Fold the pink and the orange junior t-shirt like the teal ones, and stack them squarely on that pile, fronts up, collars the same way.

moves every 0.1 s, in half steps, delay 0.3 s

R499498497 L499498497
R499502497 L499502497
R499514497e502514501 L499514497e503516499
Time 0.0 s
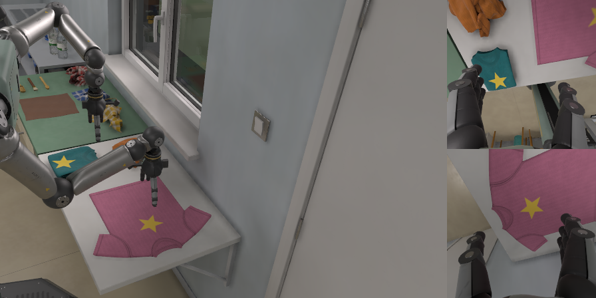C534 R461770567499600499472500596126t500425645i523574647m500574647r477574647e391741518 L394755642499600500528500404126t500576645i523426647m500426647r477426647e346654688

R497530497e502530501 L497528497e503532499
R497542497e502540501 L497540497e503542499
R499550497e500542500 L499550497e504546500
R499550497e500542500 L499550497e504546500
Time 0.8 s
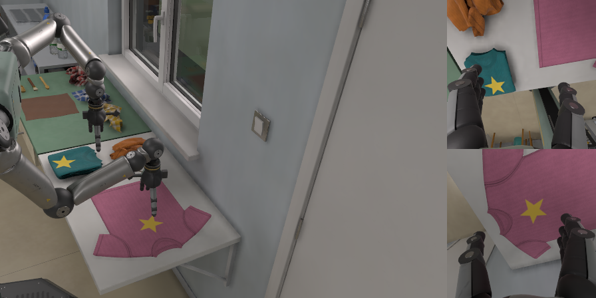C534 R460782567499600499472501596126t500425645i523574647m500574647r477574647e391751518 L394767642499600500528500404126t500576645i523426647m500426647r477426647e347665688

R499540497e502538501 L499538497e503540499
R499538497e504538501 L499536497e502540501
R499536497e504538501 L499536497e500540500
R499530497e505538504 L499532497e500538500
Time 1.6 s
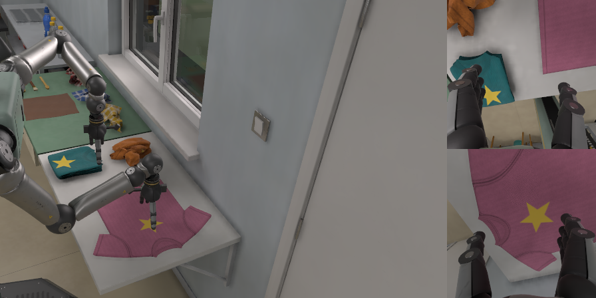C534 R461799567499600499472500596126t500425645i523574647m500574647r477574647e391769518 L394785642499600500528500404126t500576645i523426647m500426647r477426647e347683688

hold
hold
R503500497500504500500t500502500i500498500m500498500r500498500 L503502499500496500500t500497500i500503500m500503500r500503500
R506500496500508500500t500506500i500494500m500494500r500494500 L507504498500490500500t500494500i500506500m500506500r500506500
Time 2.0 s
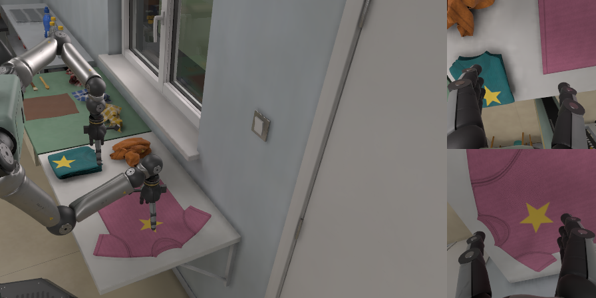C534 R461799567499600499472500596126t500425645i523574647m500574647r477574647e391771518 L394785642500600500528500404126t500576645i523426647m500426647r477426647e346684688

R510502495500512500500t500509500i500491500m500491500r500491500 L514508497500484500500t500491500i500509500m500509500r500509500
R514504497500514500500t500510500i500490500m500490500r500490500 L518510496500480500500t500490500i500510500m500510500r500510500
R518504496501520498500t500510500i500490500m500490500r500490500 L524512498501474498500t500490500i500511500m500511500r500511500
R521506495503524499500t500508500i500489500m500489500r500489500 L526514499501470498500t500492500i500511500m500511500r500511500
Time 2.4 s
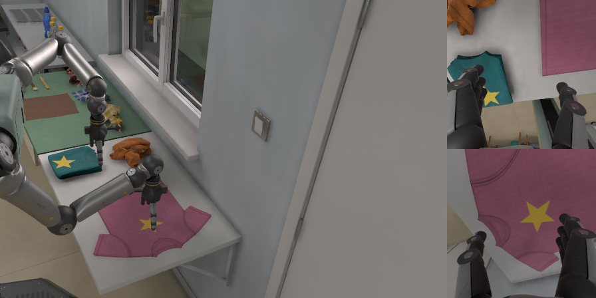C534 R461800567499600499476501597123t500428645i523570647m500570647r477570647e392770518 L395786642499600500533500405124t500572645i523430647m500430647r477430647e347684688

R521506495502524501500t500507499i500489499m500489499r500489499 L529516498500468500500t500493500i500511500m500511500r500511500
R522506498500524500500t500506499i500489499m500489499r500489499 L531516497500468500500t500494500i500511500m500511500r500511500
R522506498501524498500t500506500i500489500m500489500r500489500 L530516498500468500500t500494500i500511500m500511500r500511500
R521508495501524498500t500507499i500489500m500489500r500489500 L529516498501468498500t500493500i500511500m500511500r500511500
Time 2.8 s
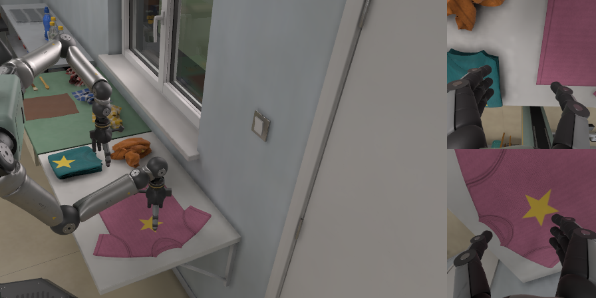C534 R466801566499600500491500600100t500439646i523557647m500557647r477557647e394769518 L400789642500600500551500414100t500561646i523443647m500443647r477443647e351686687

R521506495500524500500t500508499i500489500m500489500r500489500 L529516498501468498500t500492499i500511500m500511500r500511500
R520506497500524500500t500510500i500495500m500495500r500495500 L529516498500468500500t500491499i500510500m500510500r500510500
R520508497501524498500t500510500i500495500m500495500r500495500 L530518498500468500500t500490500i500505500m500505500r500505500e531504486
R521508495501524498500t500510500i500495500m500495500r500495500 L530518498503468499500t500490500i500504500m500504500r500504500
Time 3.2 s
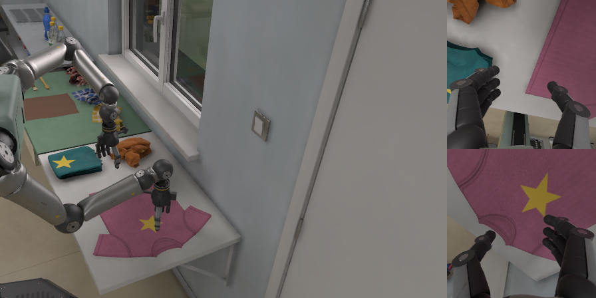C534 R471803566500600500509500600081t500446645i523544647m500544647r477544647e397767518 L407793642500600500570500429081t500555646i523456647m500456647r477456647e357688685

R523506496500524500500t500510500i500496500m500496500r500496500 L530516498503468499500t500490500
R521508495500522500500t500501500 L530516498500468500500t500499500
R520508497501522498500t500510499i500493499m500493499r500493499 L532516499498468499500t500491499i500507499m500507499r500507499
R518508496501524498500t500502500i500499500m500499500r500499500 L530518500500468500500t500498500i500501500m500501500r500501500
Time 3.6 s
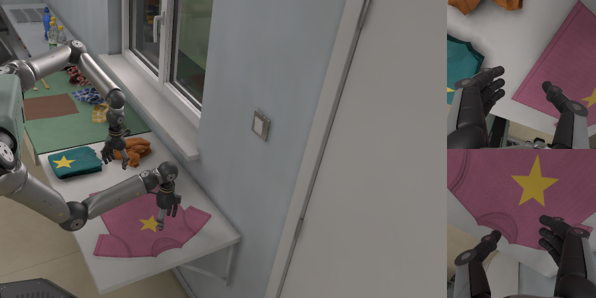C534 R476805566500600500527500596064t500456645i523538646m500538646r477538646e401765518 L414797642500600500585500448064t500545645i523463647m500463647r477463647e363689682

R520508497500524500500t500503500i500499500m500499500r500499500 L532520501501468498500t500499500
R521510495502524501500t500501501i500502501m500502501r500502501 L532520499501468498500t500498500i500497500m500497500r500497500
R519510494502524501500t500501500 L534518500500468500500
R518510496501522498500i500501500m500501500r500501500 L532518499500468500500
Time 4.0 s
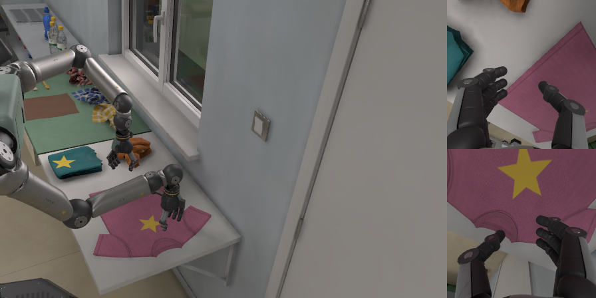C534 R480807565500600500542500591054t500462645i523533646m500533646r477533646e404763519 L420801642499600500595500468054t500539645i523467646m500467646r477467646e369693679

R518510498501522498500 L532518501501468498500
R516510497500522500500 L530518500501468498500
R517510495500522500500 L530518500500468500500
R518510496500522500500 L530520500500468500500
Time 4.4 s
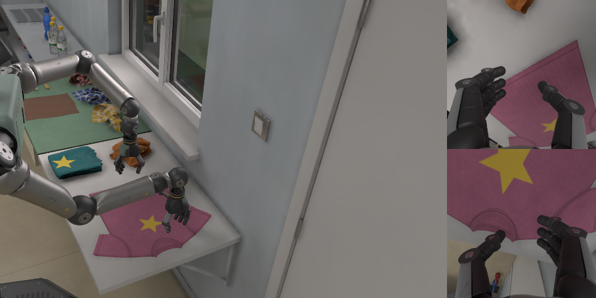C534 R486810565500600500559500581055t500463645i523535647m500535647r477535647e407760521 L429806643500600500600500494056t500538645i523464647m500464647r477464647e374697676

R517512495500522500500 L532518501500468500500
R516510497501520498500 L530516500501468498500
R514512497501520498500 L528516500501468498500
R514510497500520500500 L527518502500468500500
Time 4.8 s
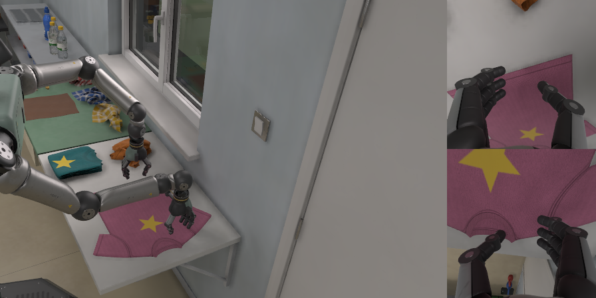C534 R490813565500600500572500570055t500463645i523535646m500535646r477535646e410756523 L436811643500600500598500519056t500538645i523464646m500464646r477464646e378701672

R510510497500518500500 L525514501500472500500
R508508496500514500500 L519512501500478500500
R503506497500510500500 L513508500501484498500
R501502496501506498500 L506504500503488499500
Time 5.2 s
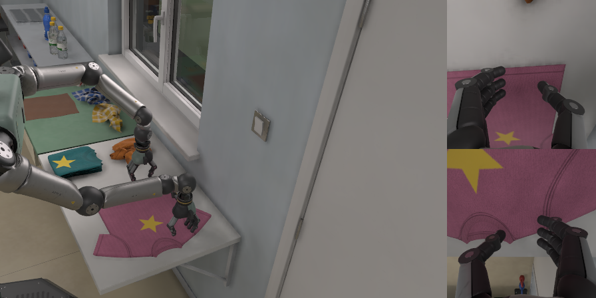C534 R493816564500600500581500558055t500463645i523535646m500535646r477535646e412753525 L442815644500600500591500542056t500538645i523464646m500464646r477464646e382705668

R499500497501504498500 L503500499
L501498498500498500500
R499498497
L499498497
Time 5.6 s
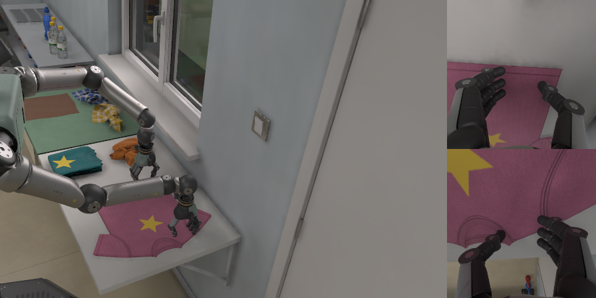C534 R494817564500600500585500552055t500463645i523535646m500535646r477535646e413751526 L445817644500600500586500552056t500538645i523464646m500464646r477464646e384708665

hold
hold
R498496495 L497496497
R496494494
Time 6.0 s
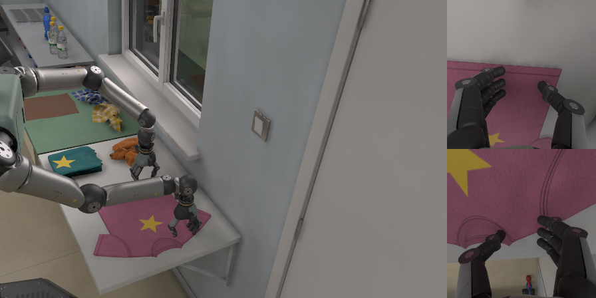C534 R494817564500600500585500552055t500463645i523535646m500535646r477535646e413751526 L445817644500600500585500552056t500538645i523464646m500464646r477464646e385708665

L497496497
hold
hold
hold
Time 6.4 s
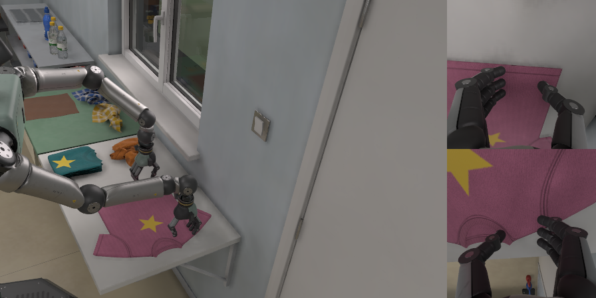C534 R494817564500600500585500552055t500463645i523535646m500535646r477535646e413751526 L445817644500600500585500552056t500538645i523464646m500464646r477464646e384708665

R498504499 L501502498
R499514504 L503512499
R498522506 L504520500
R498520506 L504520500
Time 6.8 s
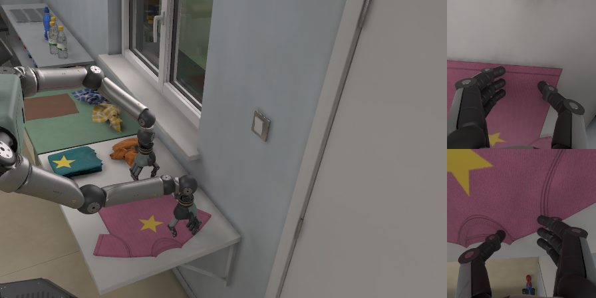C534 R494817564500600500585500552055t500463645i523535646m500535646r477535646e413751526 L445817644500600500585500552056t500538645i523464646m500464646r477464646e384708665

R497516503 L501516498
R497508501 L499508497
R496504499 L499504497
R497506497m500501500
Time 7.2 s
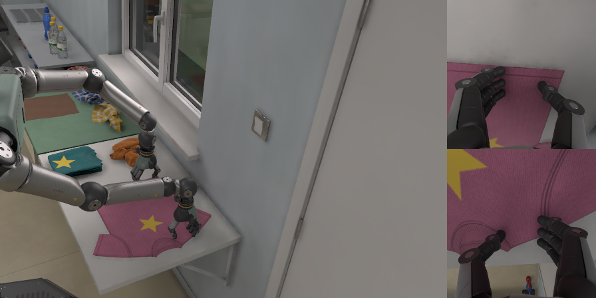C534 R494821565500600500585500552055t500463645i523535646m500535646r477535646e414750528 L447821644500600500585500552056t500538645i523464646m500464646r477464646e386710663

Ri500501500 L498504499
hold
hold
Ri500501501m500501501 Li500499501
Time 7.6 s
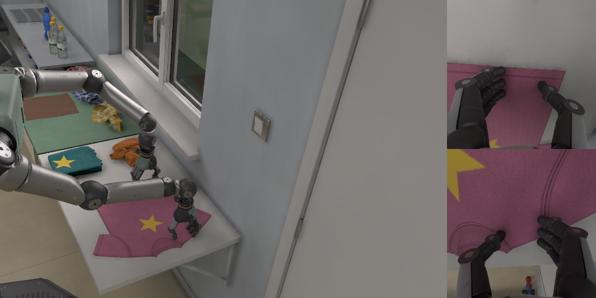C534 R494822566500600500585500552055t500463645i523535646m500535646r477535646e414749528 L446822644500600500585500552056t500538645i523465646m500465646r477465646e386711663

Rt500500501
Lm500499501r500499501
R497504497i500502501
Rm500502500
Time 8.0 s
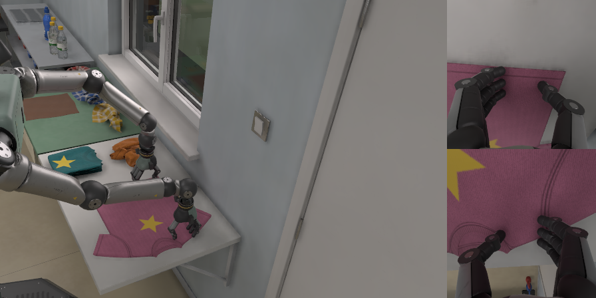C534 R494822566500600500585500552055t500463645i523535646m500535646r477535646e414749528 L446822644499600500585501552056t500538645i523465646m500465646r477465646e386711663

hold
Ri500502500
hold
hold
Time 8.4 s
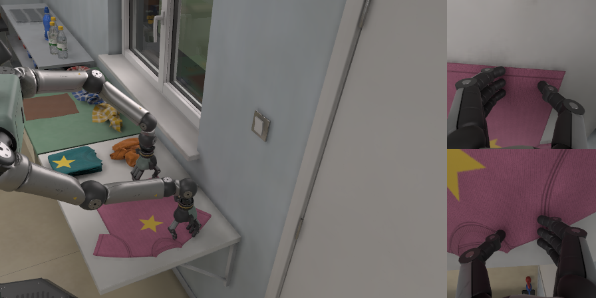C534 R494822566500600500585500552055t500462645i523535647m500535647r477535646e414749528 L446822644499600500585501552056t500538645i523464647m500464647r477464647e386711662

hold
hold
L498502499500500500500
L498504499499500502500m500499500r500499500
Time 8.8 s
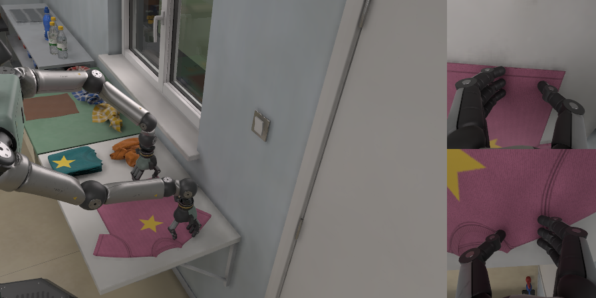C534 R494822566500600500585500552056t500463645i523536647m500536647r477535646e414749528 L446822644499600500585501552056t500538645i523464647m500464647r477464647e386711663

Rt500500499
hold
hold
hold
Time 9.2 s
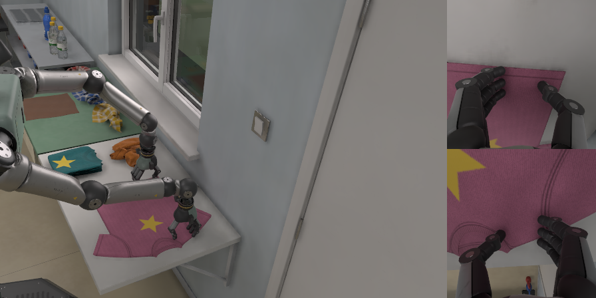C534 R494822566500600500585500552056t500463645i523536647m500536647r477535646e414749528 L447822644498600499585502552056t500538645i523464647m500464647r477464647e387711662

hold
Rt500503500i500497500m500497500r500497500 Lt500497500i500503500m500503500r500503500
Rt500505500i500495500m500495500r500495500 L496502499500500500500t500495500i500505500m500505500r500505500
R497504497499500502500t500505501
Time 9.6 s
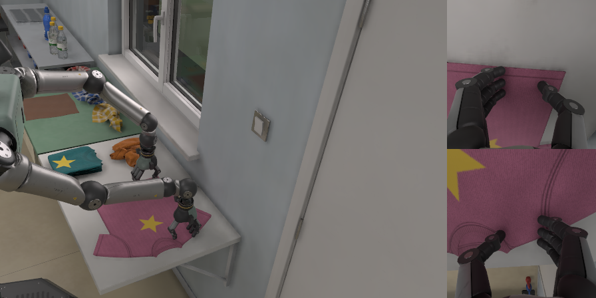C534 R494822566500600500585500552056t500462644i523536647m500536647r477535646e414749528 L447822644498600499585502552056t500538645i523464647m500464647r477464647e387711662

Ri500495500m500495500r500495500 L498504499500500500500t500495500i500505500m500505500r500505500
Rt500504500i500495500m500495500r500495500 Lt500495500i500505500m500505500r500505500
Rt500505500i500495500m500495500r500495500 Lt500495500i500505500m500505500r500505500
Rt500505500i500495500m500495500r500495500 Lt500495500i500505500m500505500r500505500
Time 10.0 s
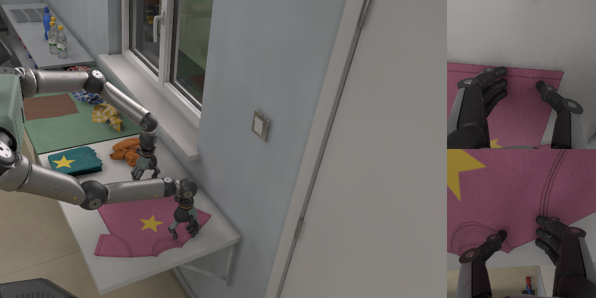C534 R495822566500600500585500552049t500465645i523532646m500532646r477531647e414749528 L446822644498600499585502552049t500534645i523467647m500468647r477468647e387711662

Rt500505500i500495500m500495500r500495500 Lt500495500i500505500m500505500r500505500
Rt500505500i500495500m500495500r500495500 Lt500495500i500505500m500505500r500505500
Rt500505500i500495500m500495500r500495500 Lt500495500i500505500m500505500r500505500
Rt500505500i500495500m500496500r500495500 Lt500495500i500505500m500505500r500505500
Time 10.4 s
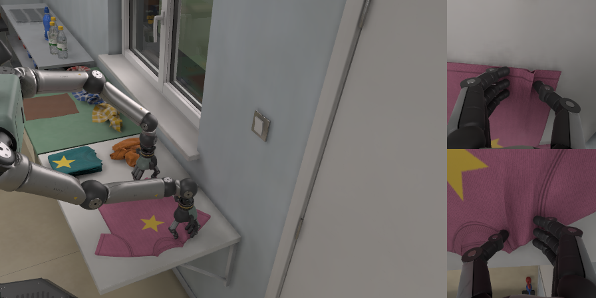C534 R494822566500600500585500552041t500469645i523528646m500527646r477526646e415748528 L446822644498600499585502552040t500530645i523472647m500472647r477472647e387711662

Rt500505500i500496500m500496500r500495500 L498502499t500495500i500505500m500505500r500505500
Rt500505500i500496500m500496500r500495500 Lt500495500i500504500m500505500r500505500
R497506497t500505500i500496500m500496500r500495500 L498504499t500495500i500504500m500505500r500505500
Rt500505500i500496500m500496500r500495500 Lt500495500i500504500m500505500r500505500
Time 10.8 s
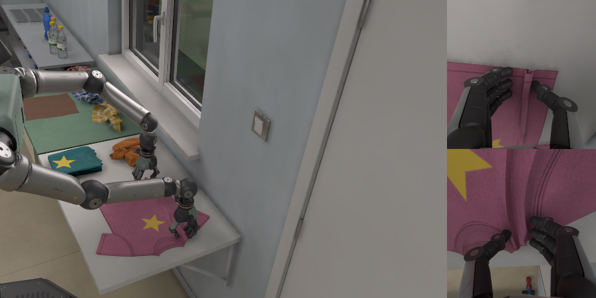C534 R494822566500600500585500552031t500473645i523522646m500522646r477520646e415748528 L446822644498600499585502552030t500525645i523477646m500478647r477477647e387711662

Ri500496500m500496500r500495500 Lt500495500i500504500m500505500r500505500
R497504497t500504500i500496500m500496500r500495500 Lt500495500i500504500m500505500r500505500
Rt500504500i500496500m500496500r500495500 Lt500495500i500504500m500505500r500505500
Rt500504500i500496500m500496500r500495500 Lt500495500i500504501m500505500r500505500
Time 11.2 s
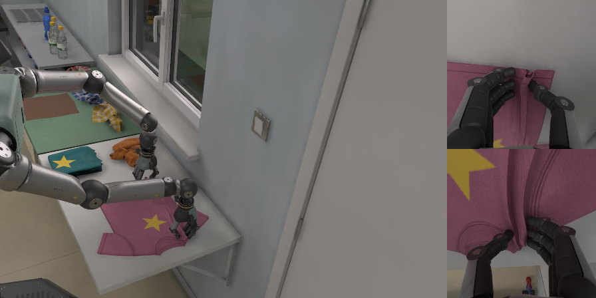C534 R494822566500600500585500552024t500477645i523519646m500518646r477516647e415748528 L446822644498600499585502552021t500521645i523481646m500482647r477482647e387711662

Rt500504500i500496500m500496500r500495500 Lt500495500m500505500r500505500
R497506497t500504501i500496501m500496501r500495500 Lt500495500i500504500m500505500r500505500
Rt500504501i500496501m500496501r500495500 Lt500495500i500505500m500505500r500505500
Rt500504501i500496501m500496501r500495500 Lt500495500m500505500r500505500
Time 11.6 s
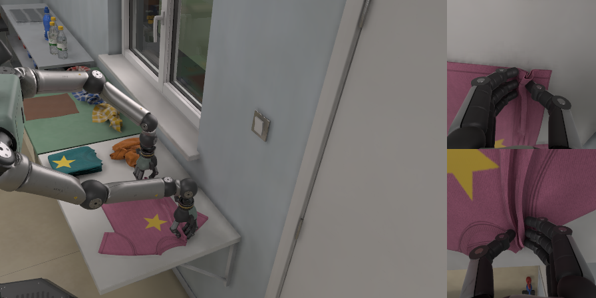C534 R494822566499600500585500552014t500481644i523514646m500513646r477510647e415748528 L447822644498600499585502552010t500515645i523487646m500488647r477488646e387711662

Rt500505500i500495500m500495500r500494500 Lt500494500i500504501m500506500r500505500
Rt500506500i500494500m500494500r500495500 Lt500499500i500504501r500505500
Rt500501499i500494499m500494499 Lt500499499i500505500m500501499r500506500
Ri500494499m500494499 Li500506500r500506500
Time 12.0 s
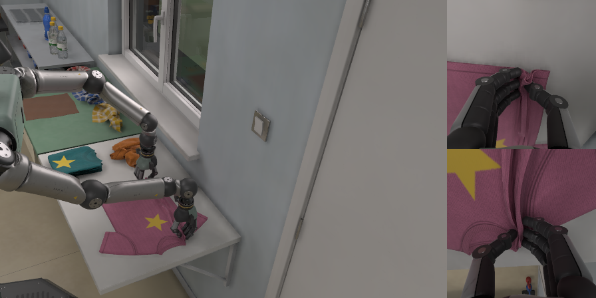C534 R494822566500600500585500552007t500484645i523510647m500509647r477505647e415748528 L446821644498600499585502552004t500513646i523491646m500491647r477492647e387711662

Rt500501499i500494499m500493499 Li500506500r500505499
Rt500507498i500497499m500496498r500496498 Lt500488495i500504498m500507498r500505497
Rt500517493i500494496m500492496r500491495 Lt500479490i500507496m500512496r500509495
Rt500526487i500489494m500488493r500486493 Lt500472484i500510493m500516493r500513492
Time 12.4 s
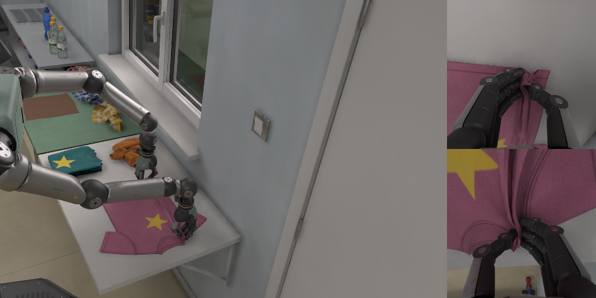C534 R495822566500600500585500552004t500484645i523505647m500506647r477502648e415748528 L446821644498600499585502552005t500513646i523496647m500491647r477497647e387711662

R495506496t500528485i500488493m500486492r500486492 Lm500516493r500512494
Rt500527486m500485493r500487493 Li500507496r500510495
Lt500476486r500508496
Ri500490495 Li500501500
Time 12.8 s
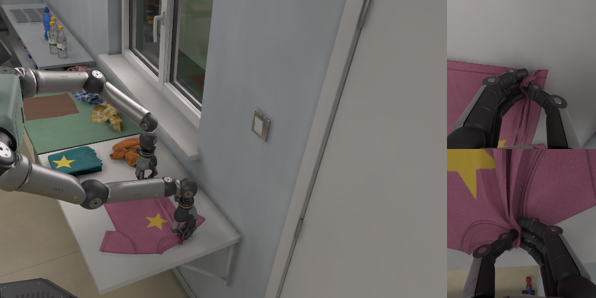C534 R494822566500600500585500552003t500485645i523503645m500506647r477499646e415748528 L447822644498600499585502552001t500510645i523503643m500491647r477501644e387711662

hold
hold
R498498495 L497498501
R498490495 L497490501
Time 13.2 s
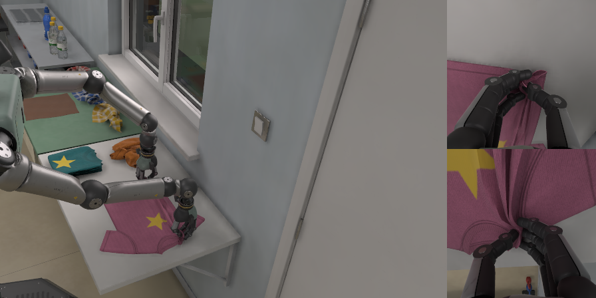C534 R494822566500600500585500552003t500486645i523502645m500507647r477499646e415748528 L447822644498600499586502552001t500509644i523507641m500491647r477502644e387711662

R498480495 L497478503
R498468495 L495468502501498498500
R496456494 L496458500501498496500i500501499m500519492
R496450494501500498500 L498450499503500497500
